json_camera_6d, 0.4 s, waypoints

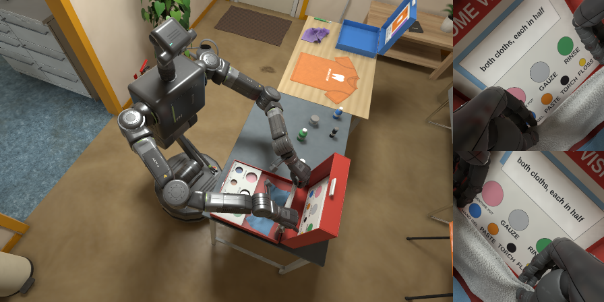R 255 294 1052, 13 54 83, 98 6 -19, 6, tips 16 30 124, 21 50 125, 4 52 126, -12 47 122, -28 90 109. L 323 150 1131, 9 60 80, -80 -43 42, 2, tips 15 -39 124, 21 -58 126, 4 -53 126, -13 -49 121, -27 -51 110. Base. Camera 1949, 3 -52 -85
{"right": {"position": [0.255, 0.294, 1.052], "rotation": [0.147, -0.842, 0.519, 0.981, 0.056, -0.187], "gripper": 0.006, "thumb": [0.016, 0.030, 0.124], "index": [0.021, 0.050, 0.125], "middle": [0.004, 0.052, 0.126], "ring": [-0.012, 0.047, 0.122], "little": [-0.028, 0.090, 0.109]}, "left": {"position": [0.323, 0.150, 1.131], "rotation": [-0.596, 0.675, -0.435, -0.798, -0.435, 0.417], "gripper": 0.002, "thumb": [0.015, -0.039, 0.124], "index": [0.021, -0.058, 0.126], "middle": [0.004, -0.053, 0.126], "ring": [-0.013, -0.049, 0.121], "little": [-0.027, -0.051, 0.110]}, "base": [0.000, 0.000, 0.000]}

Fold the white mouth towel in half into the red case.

{"right": {"position": [0.229, 0.301, 1.085], "rotation": [0.147, -0.842, 0.519, 0.971, 0.022, -0.238], "gripper": 0.001, "thumb": [0.016, 0.040, 0.121], "index": [0.020, 0.043, 0.123], "middle": [0.004, 0.048, 0.123], "ring": [-0.012, 0.047, 0.122], "little": [-0.027, 0.091, 0.109]}, "left": {"position": [0.297, 0.156, 1.161], "rotation": [-0.596, 0.673, -0.438, -0.790, -0.395, 0.468], "gripper": 0.000, "thumb": [0.016, -0.049, 0.121], "index": [0.021, -0.053, 0.124], "middle": [0.004, -0.048, 0.124], "ring": [-0.013, -0.049, 0.121], "little": [-0.027, -0.051, 0.110]}, "base": [0.000, 0.000, 0.000]}
